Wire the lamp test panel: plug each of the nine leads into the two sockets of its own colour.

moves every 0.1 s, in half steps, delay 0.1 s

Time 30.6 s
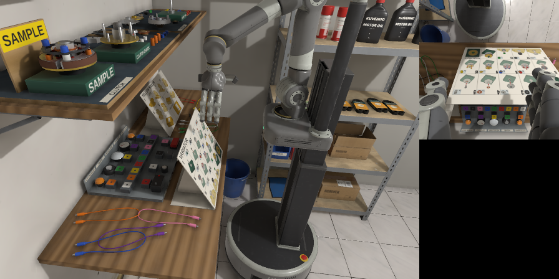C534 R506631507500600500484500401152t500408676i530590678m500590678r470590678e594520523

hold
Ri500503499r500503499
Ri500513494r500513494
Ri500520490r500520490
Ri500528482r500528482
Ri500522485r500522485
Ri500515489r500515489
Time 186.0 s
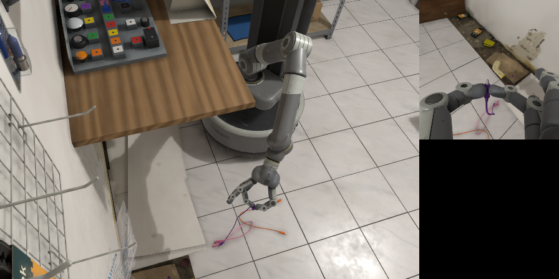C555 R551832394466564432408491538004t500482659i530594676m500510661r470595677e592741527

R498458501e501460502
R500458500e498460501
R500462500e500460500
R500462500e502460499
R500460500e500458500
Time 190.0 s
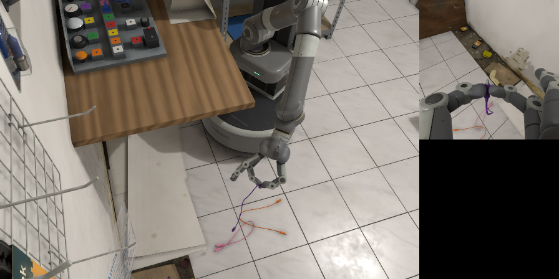C555 R551787394466564432408491538004t500482659i530594676m500510661r470595677e593696527

hold
hold
hold
hold
hold
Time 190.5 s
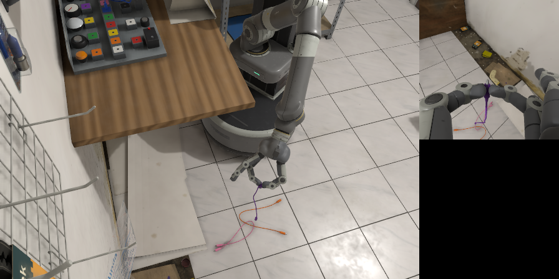C555 R551787394466564432408491538004t500482659i530594676m500510661r470595677e593696527

hold
hold
hold
hold
hold
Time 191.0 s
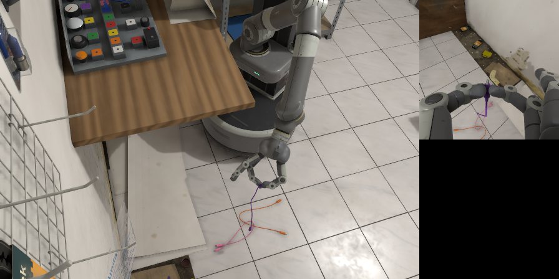C555 R551787394466564432408491538004t500482659i530594676m500510661r470595677e593696527

hold
hold
hold
hold
hold
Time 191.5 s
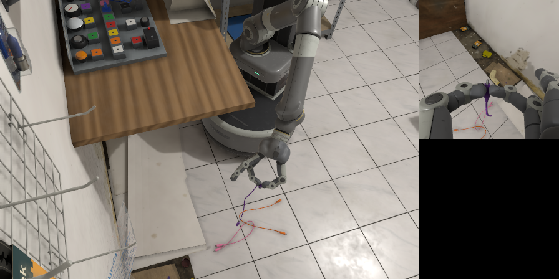C555 R551787394466564432408491538004t500482659i530594676m500510661r470595677e593696527

hold
hold
hold
hold
hold
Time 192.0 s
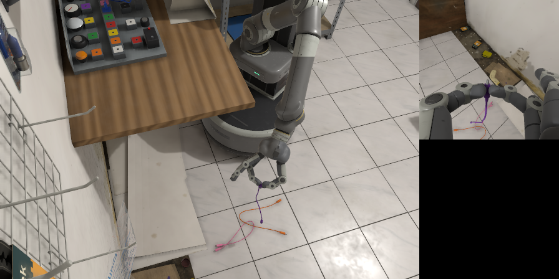C555 R551787394466564432408491538004t500482659i530594676m500510661r470595677e593696527

hold
hold
hold
hold
hold
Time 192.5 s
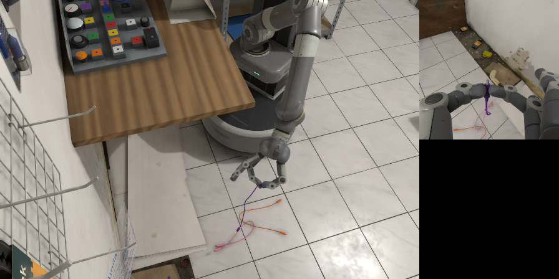C555 R551787394466564432408491538004t500482659i530594676m500510661r470595677e593696527

hold
hold
hold
hold
hold
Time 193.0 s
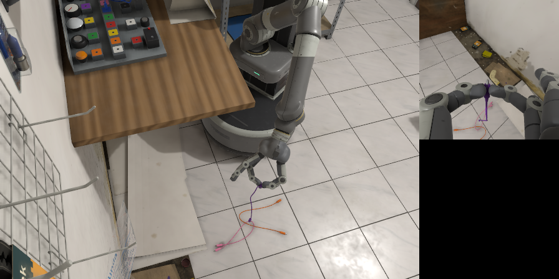C555 R551787394466564432408491538004t500482659i530594676m500510661r470595677e593696527

hold
hold
hold
hold
hold
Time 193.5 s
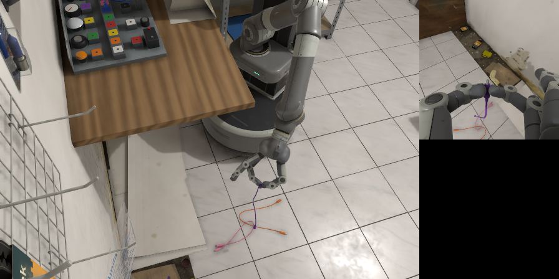C555 R551787394466564432408491538004t500482659i530594676m500510661r470595677e593696527

hold
hold
Rt500509495m500486491r500500499
hold
hold
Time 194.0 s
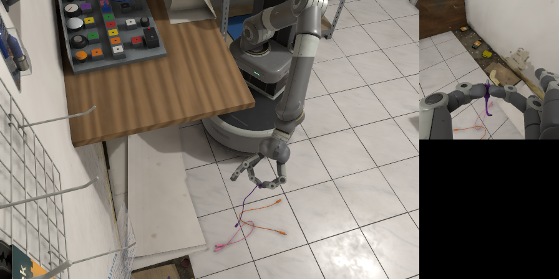C555 R551787394466564432408491538004t500482659i530594676m500509661r470594676e593696527

hold
hold
hold
hold
hold
